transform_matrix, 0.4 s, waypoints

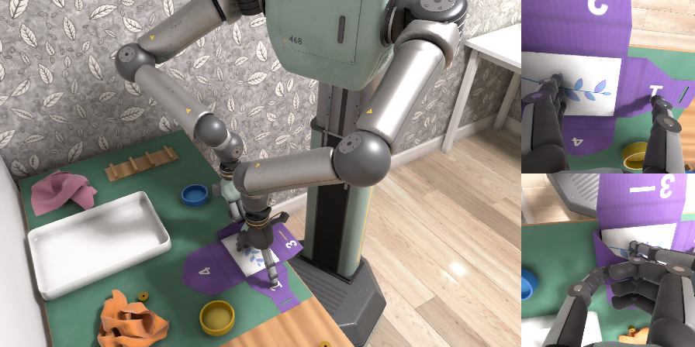R 334 -114 839, 3 7 -100, 41 91 7, 0, tips 0 1 145, 23 11 108, 0 12 109, -23 11 108. L 393 6 783, 3 3 -100, 41 91 4, 126, tips 0 76 145, 23 -74 147, 0 -74 146, -23 -74 147. Base. Camera 982 449 1705, -62 -45 -64, -58 82 -2
right matrix: -0.912 0.409 0.032 0.334 0.410 0.909 0.066 -0.114 -0.002 0.073 -0.997 0.839; gripper: 0.000; thumb: 0.000 0.001 0.145; index: 0.023 0.011 0.108; middle: 0.000 0.012 0.109; ring: -0.023 0.011 0.108
left matrix: -0.910 0.413 0.030 0.393 0.414 0.910 0.033 0.006 -0.014 0.042 -0.999 0.783; gripper: 0.126; thumb: 0.000 0.076 0.145; index: 0.023 -0.074 0.147; middle: 0.000 -0.074 0.146; ring: -0.023 -0.074 0.147
base: 0.000 0.000 0.000

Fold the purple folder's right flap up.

right matrix: -0.912 0.409 0.033 0.327 0.411 0.909 0.067 -0.129 -0.002 0.074 -0.997 0.827; thumb: 0.000 0.000 0.146; index: 0.023 0.011 0.109; middle: 0.000 0.011 0.108
left matrix: -0.910 0.413 0.040 0.393 0.414 0.909 0.050 0.006 -0.016 0.062 -0.998 0.780; index: 0.023 -0.071 0.148; middle: 0.000 -0.073 0.146; ring: -0.023 -0.075 0.147
